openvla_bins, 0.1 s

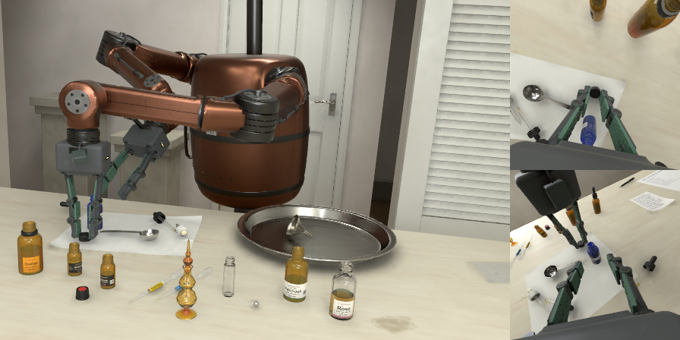R -331 41 1174, -38 74 -55, -90 -16 41, 56. L -356 120 1046, -6 97 23, -100 -7 2, 23. Camera 415, 6 -97 -23

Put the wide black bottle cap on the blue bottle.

128 128 128 128 128 128 104 128 124 127 128 128 128 1
